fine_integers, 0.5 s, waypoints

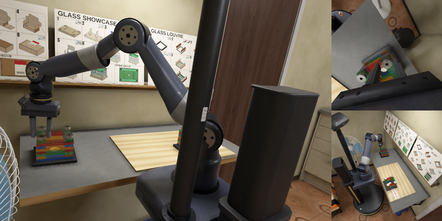R 426 430 116, 1 0 -100, 34 94 0, 38. Base. Camera -428 488 463, 80 -54 -26, -52 -84 14
42572,42986,11617,5412,30893,16,3799,0,0,0

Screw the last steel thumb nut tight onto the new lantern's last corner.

40782,38318,17750,5413,30889,30,4999,7,1,-4
